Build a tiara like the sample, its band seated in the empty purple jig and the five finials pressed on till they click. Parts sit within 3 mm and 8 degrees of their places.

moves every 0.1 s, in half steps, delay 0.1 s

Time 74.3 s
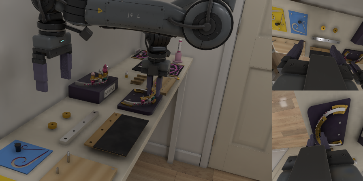C523 R524597473502600498405502532022e568510535 L451568412500600500533500594094e538518388

R505476524506494500500
R509468546510492503503
R514466578517488504500
R522472603523482504500
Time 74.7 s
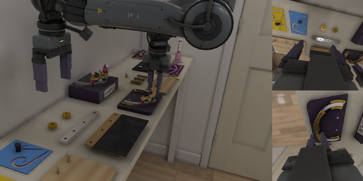C523 R525592479501600502404500528022e570509537 L451568412500600500533500594094e538518388

R522482616526480505500
R523490624527480505500
R524494626527478505500
R522498626529478504500
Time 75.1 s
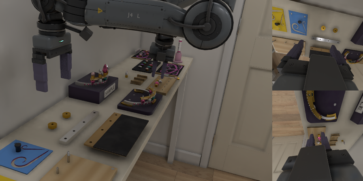C523 R530587503496598521401493514025e575502550 L451568412500600500533500594094e538518388

R524504626529480502500
R525506623528480500500e488422571
R525510623530480499500
R523512624530480499500
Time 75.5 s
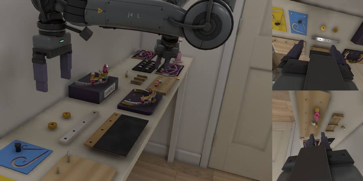C523 R535588531489591540401490495025e576487567 L451568412500600500533500594094e538518388

R527516622529482498500
R527518622529482498500
R525522610526484496500
R520522599525486497500
